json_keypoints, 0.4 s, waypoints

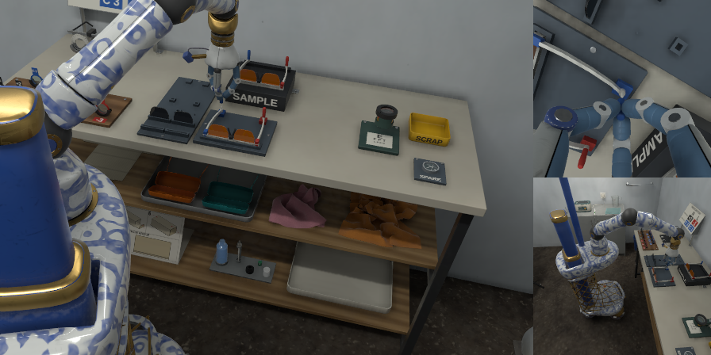R 475 -376 81, -1 1 -100, 92 -39 -1, 4, tips 0 -11 146, 7 4 146, -10 5 146. Base. Camera -744 -221 798, 75 -19 -63, -18 -98 7
{"arm": {"points": [476.3, -377.0, 200.5, 463.8, -371.6, 80.7, 485.8, -381.0, 80.4], "thumb": [0.0, -10.6, 145.5], "index": [7.4, 4.2, 145.9], "middle": [-9.5, 5.1, 145.7]}, "base": [0.0, 0.0, 0.000]}

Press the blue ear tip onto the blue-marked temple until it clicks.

{"arm": {"points": [476.2, -377.4, 192.0, 465.6, -373.2, 72.1, 484.0, -381.1, 71.9], "thumb": [0.0, 2.6, 138.2], "index": [-10.2, -5.8, 133.7], "middle": [7.4, -4.9, 134.7]}}
